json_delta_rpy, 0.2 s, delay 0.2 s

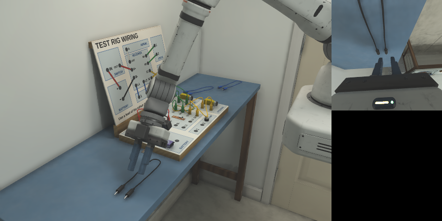R 482 427 884, -4 62 -78, -100 -6 0, 22. Base. Camera 91 908 1346, 48 -77 -43, -85 -53 0

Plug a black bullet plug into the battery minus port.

{"arm": {"position": {"x": -0.2, "y": 10.5, "z": -18.4}, "rotation": {"roll": 3.6, "pitch": -0.1, "yaw": -0.4}}}
